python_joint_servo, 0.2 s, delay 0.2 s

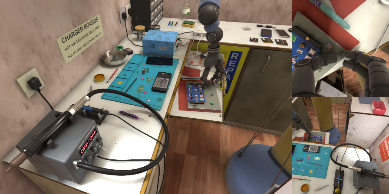R joints 74 75 -122 125 -48 -19 -63, 369 -402 789, -9 17 -98, -97 -23 5, 14, tips 0 -19 159, 15 17 160, -15 17 161. Torso joints 852. Base. Camera 943 229 1382, -21 -72 -66, -95 31 -4
arm.servo_j([1.288, 1.306, -2.129, 2.188, -0.831, -0.329, -1.100])
arm.gripper.move(0.014)
arm.move_thumb(0.000, -0.019, 0.159)
arm.move_index(0.015, 0.017, 0.160)
arm.move_middle(-0.015, 0.017, 0.161)
torso.move(0.852)
base.move(0.000, 0.000, 0.000)

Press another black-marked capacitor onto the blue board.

arm.servo_j([1.294, 1.311, -2.124, 2.196, -0.843, -0.326, -1.102])
arm.move_middle(-0.015, 0.018, 0.161)
